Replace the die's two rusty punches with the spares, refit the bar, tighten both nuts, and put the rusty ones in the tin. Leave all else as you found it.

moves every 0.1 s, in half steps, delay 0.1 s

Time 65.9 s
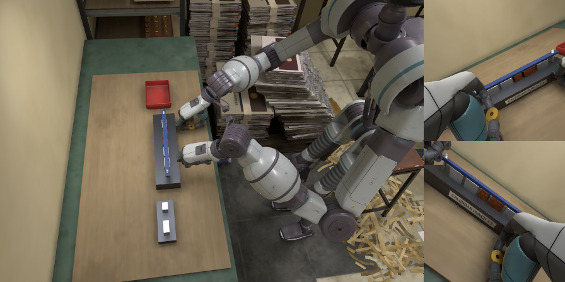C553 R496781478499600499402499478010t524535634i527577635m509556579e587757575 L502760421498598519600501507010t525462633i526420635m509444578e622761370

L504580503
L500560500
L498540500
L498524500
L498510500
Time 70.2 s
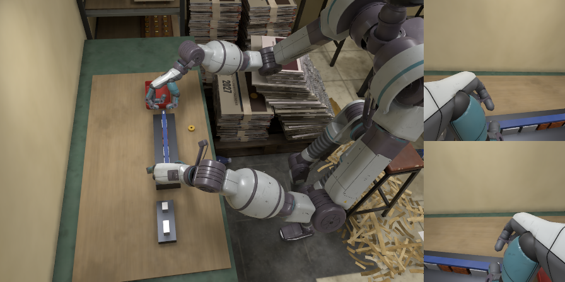C553 R467756481504579438400501495013t524535633i526582635m509554593e584758568 L476753411487578561598500522012t524465634i526419635m508446593e613761378

R500536498t500505500i500495500 L500536502t500495500i500505500
R500542498 L500542502
R500540498500500498500i501495500 L502540500i501505500
R500526500i501495500 L502528500i501505500
R500512500t500496500i501495500 L500514500t500498500i501505500
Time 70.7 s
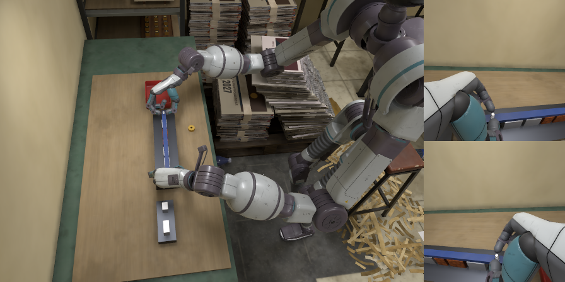C553 R467765480505579438400502495005t524539633i526576635m509554593e586760567 L477761412487578561598499522005t524460634i527424635m508446593e616763379

Ri500495500 Lt500502500i500502500
Rt500499500i500499500 Lt500498498i500503498m500500499
Rt500505499i500497498m500500498 Lt501494496i501506496m500500496
Rt501509497i501494496m500499496 Lt501490495i502509495
Rt501511496i502492495 Lm500500496
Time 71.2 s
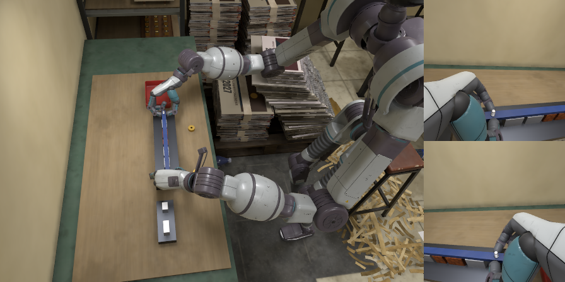C553 R467766480505579438400502495005t524538633i527572635m509554593e587760567 L476763412487578561598500522003t524460633i527428635m508446592e617763380

Rm500500496 Lt501491497i502509497m500500496
Rt501510496i502491496m500500496 Lt501491497m500500496
R500496500m500500496 Li501509496m500500496
Rm500500496 L500498500m500500496
Rm500500496
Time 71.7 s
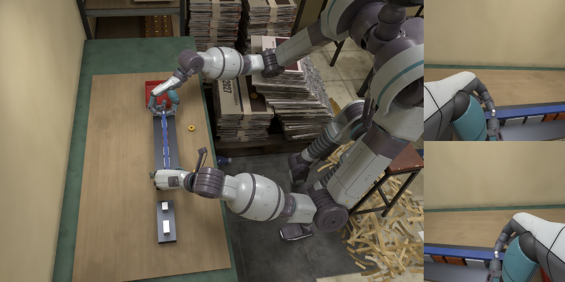C553 R467766480505579438400502495001t524541632i528571634m509554586e587760567 L476763412487578561598500522002t525459633i528428635m508446585e617763380

Lm500500496
Rm500500496
hold
R500492500 L500492500m500499498
R500482500m500502499 L500480500
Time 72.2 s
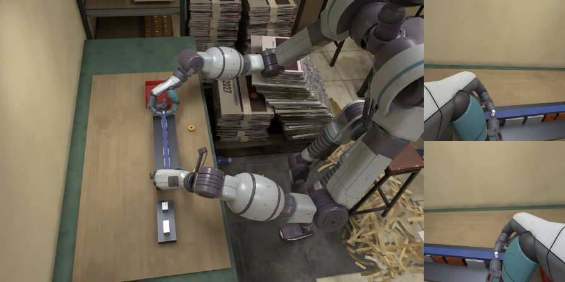C553 R467765480505579438400502495001t524541632i528571635m509554580e587760567 L476762412487578561598500522002t524459633i527428635m508446580e616763380

R500466500 L500466500
R502456500 L500456500
R522456504 L520454502498502500500
R557466509 L556462506
R589478513 L590478511
